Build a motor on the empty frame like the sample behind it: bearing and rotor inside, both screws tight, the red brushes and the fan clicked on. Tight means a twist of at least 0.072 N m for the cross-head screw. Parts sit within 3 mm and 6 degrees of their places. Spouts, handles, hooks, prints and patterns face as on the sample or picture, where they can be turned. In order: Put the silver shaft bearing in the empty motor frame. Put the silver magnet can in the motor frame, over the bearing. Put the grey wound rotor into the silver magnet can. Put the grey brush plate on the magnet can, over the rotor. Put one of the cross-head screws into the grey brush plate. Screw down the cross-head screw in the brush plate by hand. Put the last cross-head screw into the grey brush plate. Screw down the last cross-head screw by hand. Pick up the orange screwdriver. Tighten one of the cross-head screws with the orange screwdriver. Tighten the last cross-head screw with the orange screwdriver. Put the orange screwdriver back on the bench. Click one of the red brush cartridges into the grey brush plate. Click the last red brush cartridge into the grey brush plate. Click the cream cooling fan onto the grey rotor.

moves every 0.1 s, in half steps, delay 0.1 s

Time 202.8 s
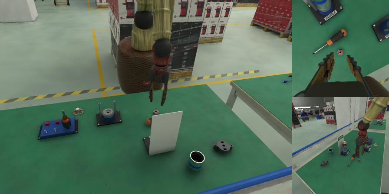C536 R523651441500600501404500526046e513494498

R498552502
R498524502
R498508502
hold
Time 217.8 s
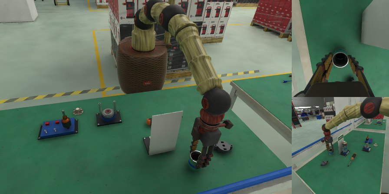C536 R558655361500600501474500597054e531548457

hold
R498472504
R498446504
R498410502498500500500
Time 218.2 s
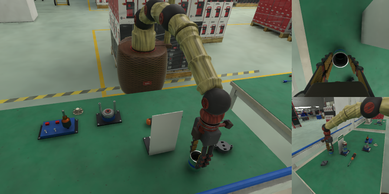C536 R558653361500600501474499597054e531545457

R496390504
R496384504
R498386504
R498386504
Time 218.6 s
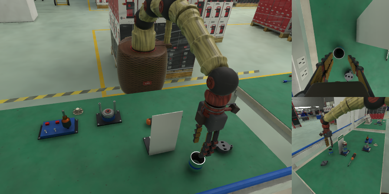C536 R558632361500600499474501597050e530534461

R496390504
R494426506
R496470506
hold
